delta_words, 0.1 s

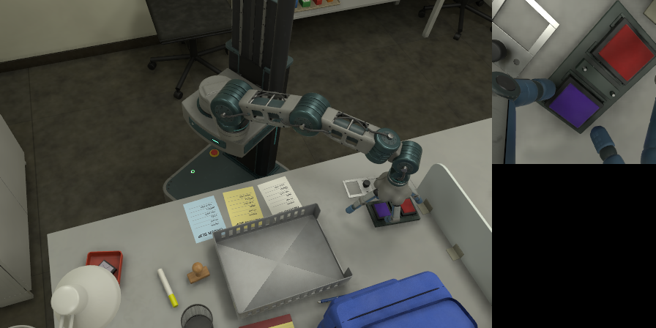R 482 1190 714, 5 100 1, 15 0 -99, 63, tips 0 -41 157, 114 0 146, 0 41 157, -115 0 146. Base. Camera 1240, 3 81 59, 100 -3 0

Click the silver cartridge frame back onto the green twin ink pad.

R up 26 tipaway 0 open 1t500499500i508500494m500500500r492500494 B500500500
